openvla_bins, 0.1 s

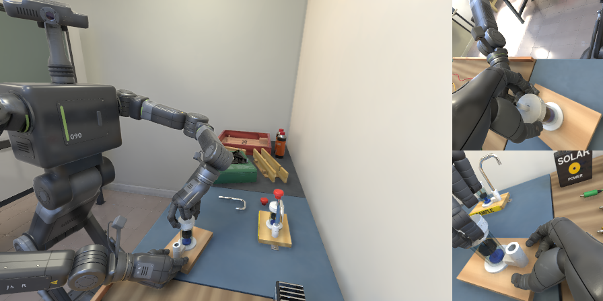R -150 313 611, 29 26 92, 93 14 -33, 34, tips 16 13 125, 15 80 126, 6 44 74, -10 40 66, -22 40 60. L -126 216 646, -4 95 32, 82 -16 55, 44, tips 16 -16 124, 25 -74 125, 5 -75 125, -11 -43 56, -22 -42 51. Base. Camera 1327, 4 -95 -32

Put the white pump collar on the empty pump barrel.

128 128 128 128 128 128 49 128 128 127 128 128 128 128 128 128 128 128 128 128 128 128 128 128 128 125 169 141 77 128 128 128 128 128 128 129 129 127 128 128 128 128 128 128 128 128 128
